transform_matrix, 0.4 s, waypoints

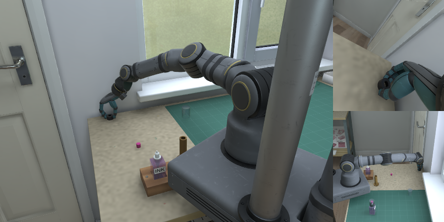R 680 63 14, 0 0 -100, 79 62 0, 23, tips 12 20 105, 20 55 105, 5 55 105. Base. Camera -178 491 518, 66 -58 -47, -67 -74 -3
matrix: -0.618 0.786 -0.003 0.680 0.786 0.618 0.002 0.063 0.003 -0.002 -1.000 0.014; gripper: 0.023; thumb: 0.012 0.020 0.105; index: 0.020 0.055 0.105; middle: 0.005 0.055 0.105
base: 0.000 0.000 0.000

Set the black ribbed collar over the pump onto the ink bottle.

matrix: -0.618 0.786 -0.003 0.679 0.786 0.618 0.002 0.063 0.003 -0.001 -1.000 0.019; gripper: 0.007; thumb: 0.014 0.039 0.099; index: 0.019 0.046 0.102; middle: 0.005 0.047 0.102
